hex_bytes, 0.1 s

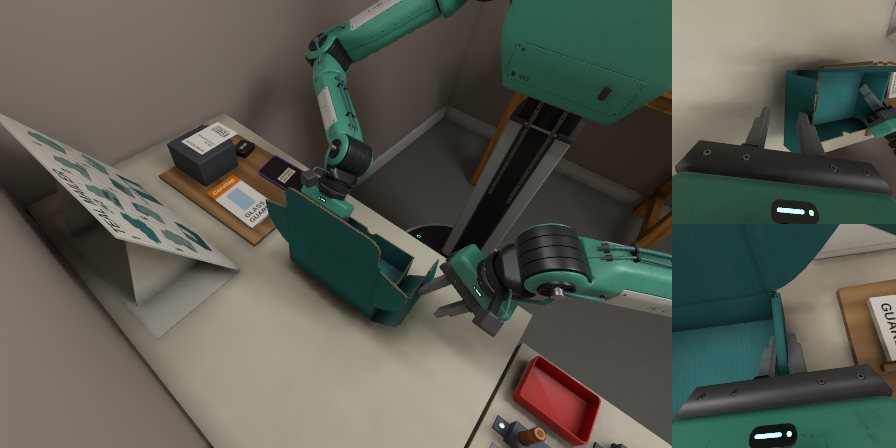R -30 602 445, -41 77 -49, -80 -4 60, 10. L 203 527 274, -42 89 17, -61 -42 68, 36. Base. Camera 626, 5 77 64, 100 -6 0

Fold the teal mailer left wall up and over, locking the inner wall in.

800800800800800800EFA8108618677B4856827758800800800
